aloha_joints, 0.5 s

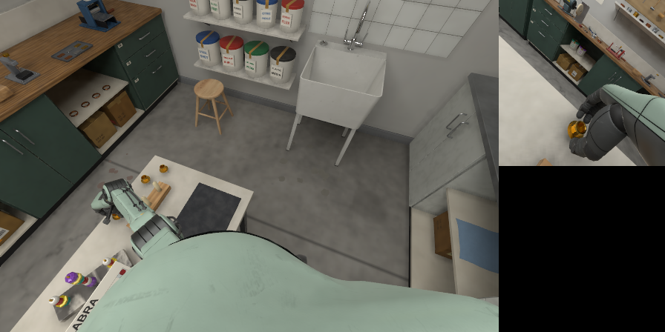R joints -30 37 36 25 -43 -41, 640 412 37, 0 0 -100, 53 85 0, 42, tips 20 26 148, 31 86 150, 8 87 150, -13 48 80. Torso joints 841. Base. Camera 98 -23 953, 53 -18 -83, -32 -95 0
[-0.526, 0.649, 0.636, 0.430, -0.745, -0.721, 0.36, 0.020, 0.026, 0.148, 0.031, 0.086, 0.150, 0.008, 0.087, 0.150, -0.013, 0.048, 0.080, 0.841, 0.000, 0.000, 0.000]

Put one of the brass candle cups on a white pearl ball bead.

[-0.525, 0.653, 0.616, 0.439, -0.729, -0.734, 0.30, 0.020, 0.030, 0.148, 0.031, 0.081, 0.150, 0.008, 0.082, 0.150, -0.013, 0.048, 0.080, 0.841, 0.000, 0.000, 0.000]
